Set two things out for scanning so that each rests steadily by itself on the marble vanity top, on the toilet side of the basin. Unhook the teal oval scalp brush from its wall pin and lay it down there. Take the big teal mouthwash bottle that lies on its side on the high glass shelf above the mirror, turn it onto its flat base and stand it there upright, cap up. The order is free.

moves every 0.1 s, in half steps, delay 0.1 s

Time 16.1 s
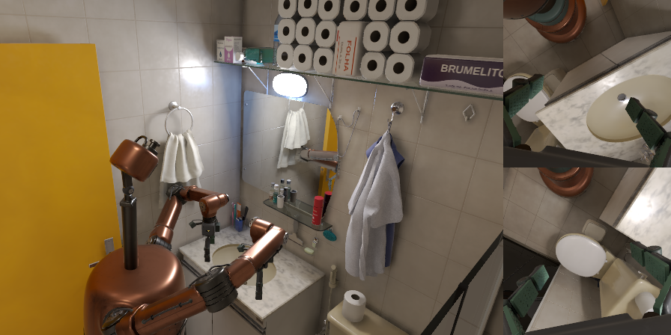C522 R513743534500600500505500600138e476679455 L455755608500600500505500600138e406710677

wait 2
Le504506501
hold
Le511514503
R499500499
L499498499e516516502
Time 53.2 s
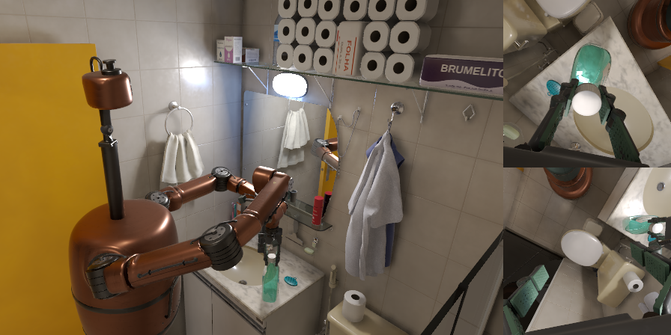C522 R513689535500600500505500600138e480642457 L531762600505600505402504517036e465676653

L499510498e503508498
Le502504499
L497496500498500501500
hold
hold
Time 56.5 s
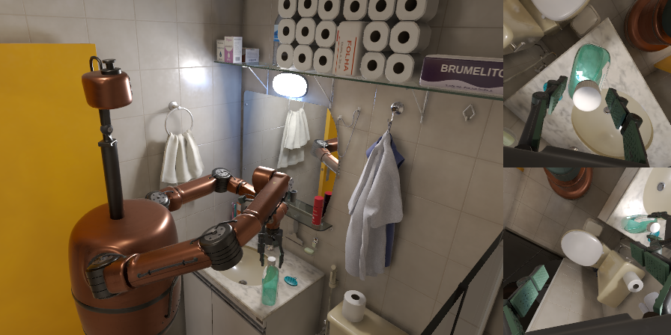C522 R513689535500600500505500600138e480642457 L531762600502600502401502517075e465677654

L499378498
L497386500501500502506
L500404500
L500430500
Le499476496
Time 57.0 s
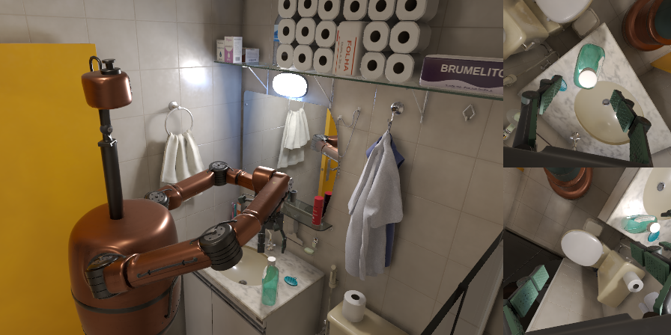C522 R513689534500600500505500600138e480642457 L531740600502600502401502517090e463668654

L499480498500500500500
hold
hold
hold
hold
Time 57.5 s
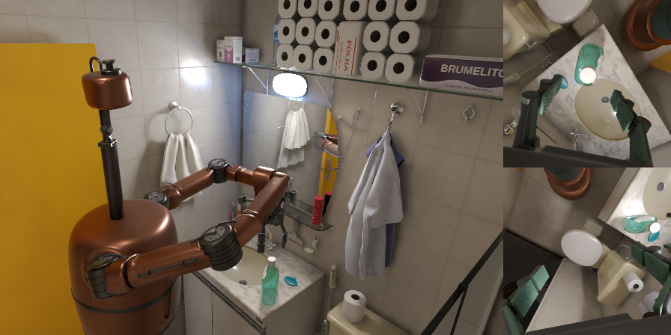C522 R513689534500600500505500600138e480642457 L531735600502600502401502517090e463665654

L500500500
hold
hold
hold
hold
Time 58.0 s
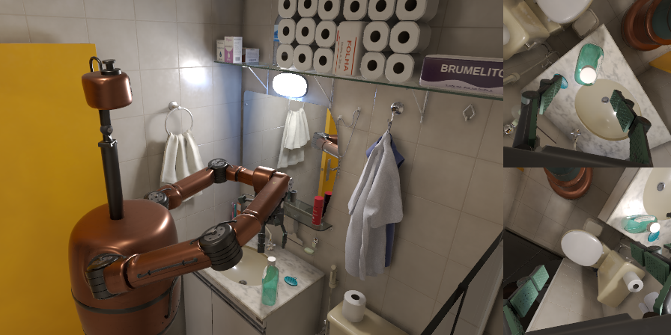C522 R513689534500600500505500600138e480642457 L531735600502600502401502517090e463665654

hold
hold
hold
hold
hold
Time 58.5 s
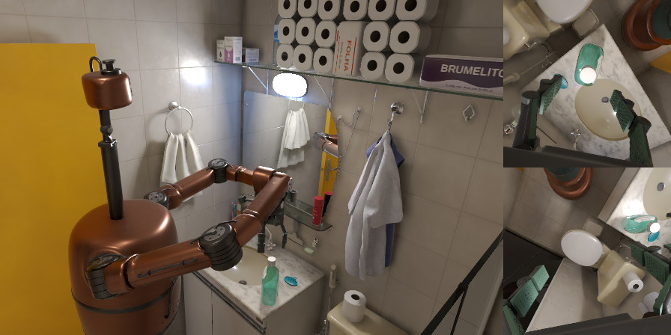C522 R513689534500600500505500600138e480642457 L531735600502600502401502517090e463665654

done
